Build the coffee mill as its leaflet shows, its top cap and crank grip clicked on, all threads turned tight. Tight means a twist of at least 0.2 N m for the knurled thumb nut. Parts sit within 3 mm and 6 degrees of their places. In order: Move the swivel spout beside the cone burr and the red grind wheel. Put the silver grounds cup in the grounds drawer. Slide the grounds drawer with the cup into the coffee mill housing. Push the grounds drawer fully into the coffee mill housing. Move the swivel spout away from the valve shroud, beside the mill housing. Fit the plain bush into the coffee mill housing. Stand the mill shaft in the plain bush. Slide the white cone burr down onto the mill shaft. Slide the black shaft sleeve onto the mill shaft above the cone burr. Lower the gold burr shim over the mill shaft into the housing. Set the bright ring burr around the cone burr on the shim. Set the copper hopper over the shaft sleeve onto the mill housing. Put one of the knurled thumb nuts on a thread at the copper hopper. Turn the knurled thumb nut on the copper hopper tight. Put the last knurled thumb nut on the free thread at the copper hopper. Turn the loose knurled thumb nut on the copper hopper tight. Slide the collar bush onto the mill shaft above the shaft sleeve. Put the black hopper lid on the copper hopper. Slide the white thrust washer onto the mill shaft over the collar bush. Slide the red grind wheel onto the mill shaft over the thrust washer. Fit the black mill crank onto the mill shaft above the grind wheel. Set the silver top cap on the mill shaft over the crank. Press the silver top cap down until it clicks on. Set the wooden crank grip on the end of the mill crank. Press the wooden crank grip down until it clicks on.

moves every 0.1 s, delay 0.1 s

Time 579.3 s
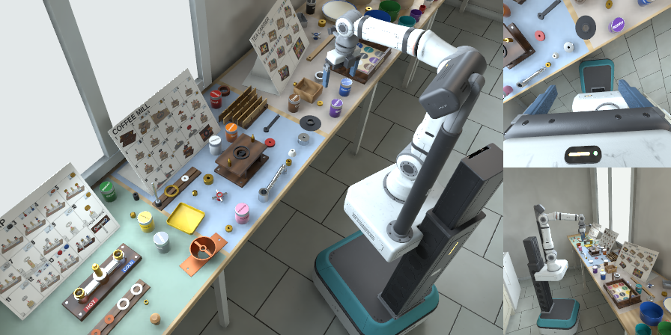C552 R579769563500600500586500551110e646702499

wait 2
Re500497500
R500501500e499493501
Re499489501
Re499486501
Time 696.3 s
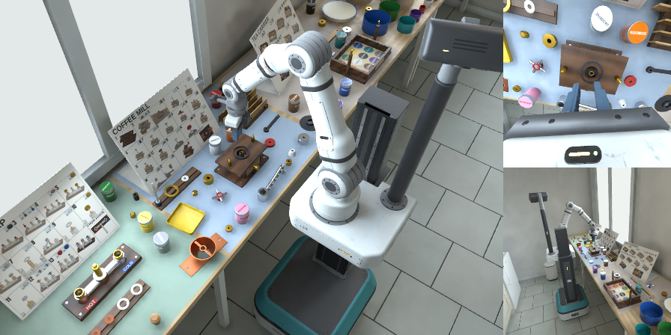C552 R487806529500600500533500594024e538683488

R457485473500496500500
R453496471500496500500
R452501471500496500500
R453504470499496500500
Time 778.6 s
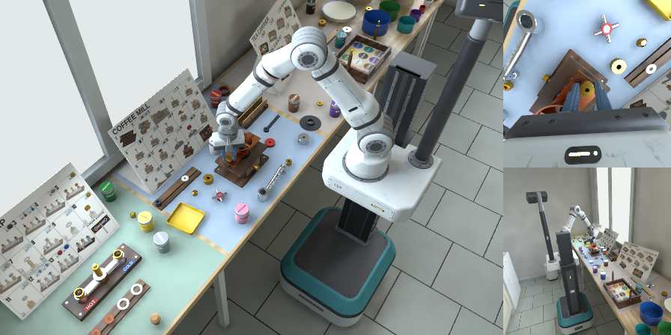C552 R481825516499600500401499483025e541695511

hold
R500500500500512500500
R500500500500533500500
R500500500500548500500
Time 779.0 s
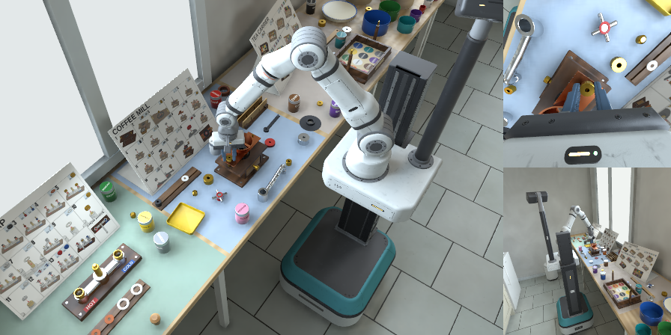C552 R481825516499600500400499494024e541695511

R500500500500554500500
R500500500500555500500
R500500500499555500500
R500500500499555500500
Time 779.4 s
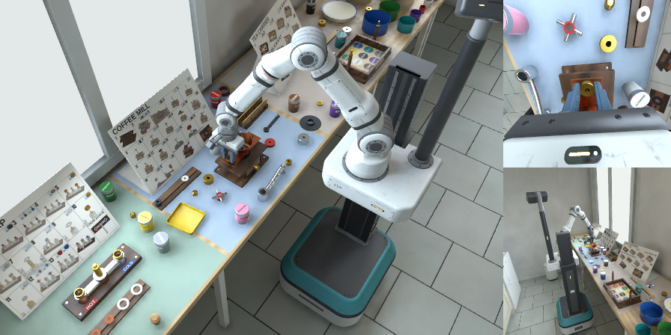C552 R481825517499600500430499572024e541696511

R501500500499556500500
R501500500500556500500
R501500500499555500500
R501500500499555500500
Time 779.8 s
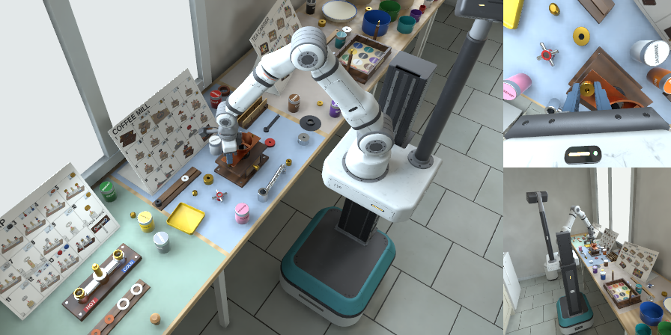C552 R481825517499600500502500600024e541695511

R501500500499555500500
R501500499499556500500
R501500499499556500500
R501500499499555500500
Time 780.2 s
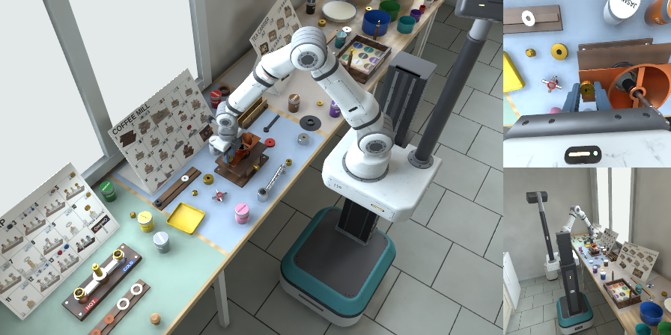C552 R481825517499600501565500576024e541695511

R501500499499555500500
R500500499499555500500
R500500499499555500500
R500500499499555501500
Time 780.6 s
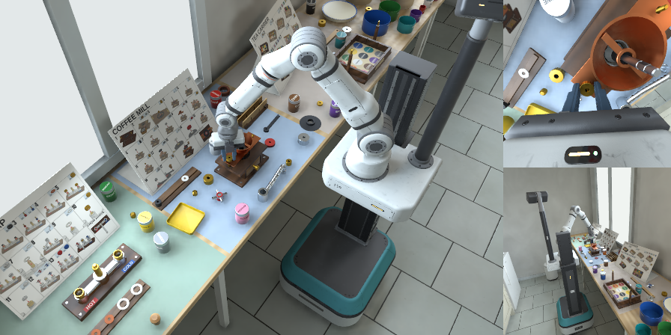C552 R481825517500600501600500498024e541696511

R500500499499556501500
R500500499499556501500
R500500499499555501500
R499500499499555500500
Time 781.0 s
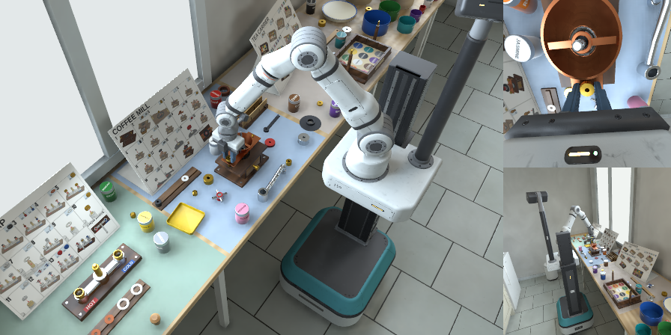C552 R481825517500600500576501435024e541696511

R499500499499555500500
R499500499500544500500
R499500499500523500500
hold
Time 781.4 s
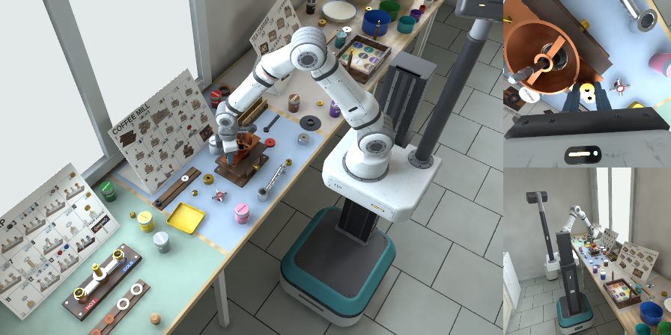C552 R481825517500600500518500402024e541696511

hold
R499500499500500501510
R499500499500500501507
hold
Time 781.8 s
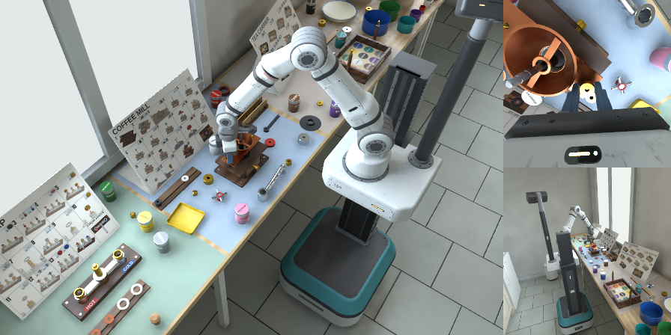C552 R481825517499600500516501401030e541696511

hold
hold
R500499501
R500498500500496500500
R500498500500478500500
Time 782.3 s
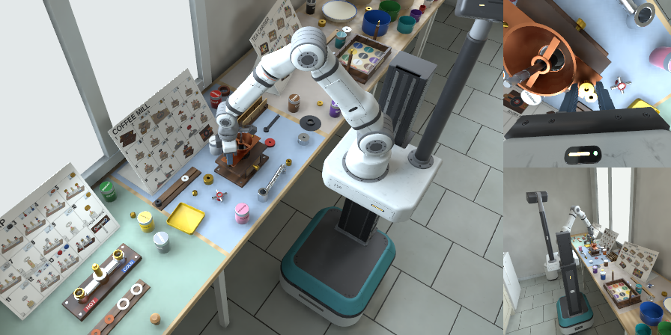C552 R481825517499600500517501401031e541696511

R500498500500458500500
R500498500500447500500
R500497500500445500500
R500497500500445500500
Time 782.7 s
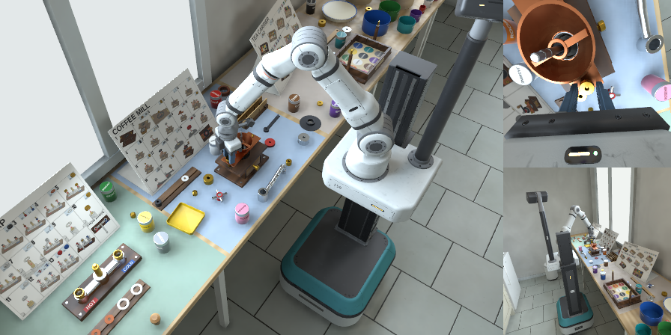C552 R481824517499600500561501421031e541695511

R500497500501445500500
R500498500501445500500
R500498500500445500500
R500499500500445500500
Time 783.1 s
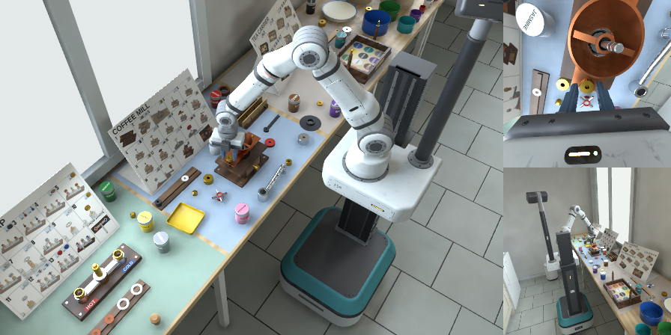C552 R481823517499600501599501487031e542695511

R500499501500444500500
R500500500500444500500
R500500500500445500500
R500500500501445500500
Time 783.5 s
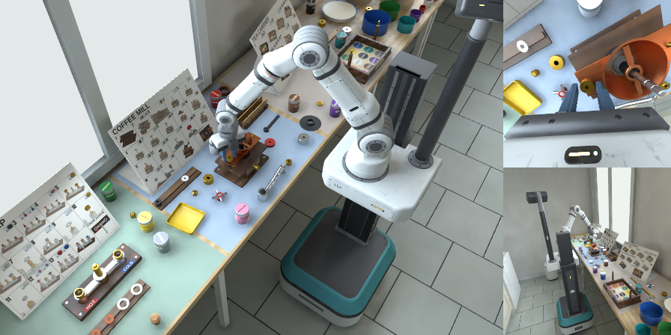C552 R481823517499600500573501569031e542695511

R500500500501445500500
R500499500501445500500
R500500500500445500500
R500501500500445500500
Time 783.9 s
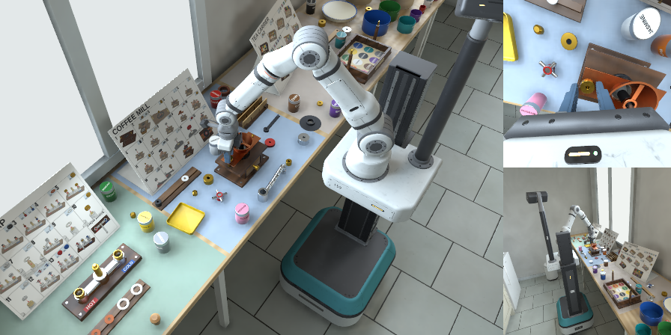C552 R481823517499600500513500599031e542695511

R500502500500445500500
R500502500501445500500
R500502500501444500500
R500502500500444500500
